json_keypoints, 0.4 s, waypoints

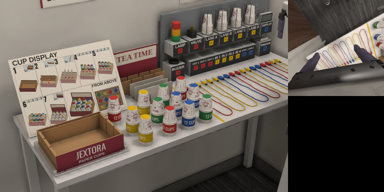R 639 -118 330, 0 0 -100, 0 100 0, 110. Base. Camera -688 799 869, 86 -21 -47, -25 -97 -1
{"arm": {"points": [638.9, -118.6, 450.4, 638.9, -183.4, 330.3, 638.9, -53.4, 330.4]}, "base": [0.0, 0.0, 0.000]}

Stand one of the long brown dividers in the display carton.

{"arm": {"points": [639.6, -117.4, 450.0, 639.6, -182.4, 329.9, 639.5, -52.4, 330.0]}, "base": [11.5, 43.0, 0.000]}
